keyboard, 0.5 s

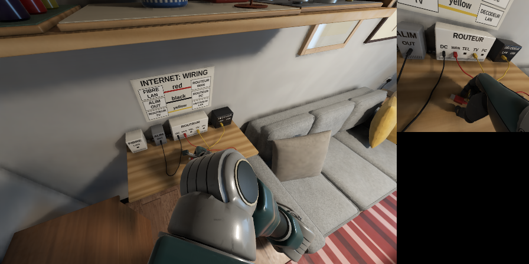R -27 672 395, -37 93 6, 16 0 99, 15, tips 15 25 125, 15 68 125, 7 44 74, -10 40 66, -22 39 60. Base. Head -75 48. Camera 690, 0 74 67, 100 0 0

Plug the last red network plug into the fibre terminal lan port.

> a1 f4 x1 thumb 0 3 0 index 0 -2 0
